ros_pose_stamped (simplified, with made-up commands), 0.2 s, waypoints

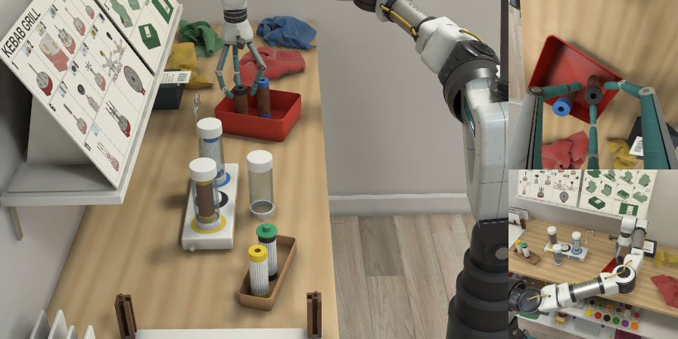R 591 -488 110, 0 0 -100, 95 -30 0, 51, tips 0 -32 199, 28 16 199, -28 16 199. Base. Camera 401 1331 1042, 8 -84 -54, -100 -6 -5
pose: {position: {x: 0.5908, y: -0.4885, z: 0.1104}, orientation: {x: -0.807, y: -0.590, z: 0.000, w: 0.000}}
gripper: {position: 0.0514}
thumb: {thumb_x: 0.0000, thumb_y: -0.0321, thumb_z: 0.1991}
index: {index_x: 0.0276, index_y: 0.0158, index_z: 0.1991}
middle: {middle_x: -0.0279, middle_y: 0.0163, middle_z: 0.1994}
base: {forward: 0.0000, left: 0.0000, turn_left: 0.000}

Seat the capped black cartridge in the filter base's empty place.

pose: {position: {x: 0.5911, y: -0.4882, z: 0.1271}, orientation: {x: -0.807, y: -0.590, z: 0.000, w: 0.000}}
gripper: {position: 0.0512}
thumb: {thumb_x: 0.0000, thumb_y: -0.0314, thumb_z: 0.1990}
index: {index_x: 0.0278, index_y: 0.0158, index_z: 0.1991}
middle: {middle_x: -0.0280, middle_y: 0.0163, middle_z: 0.1993}
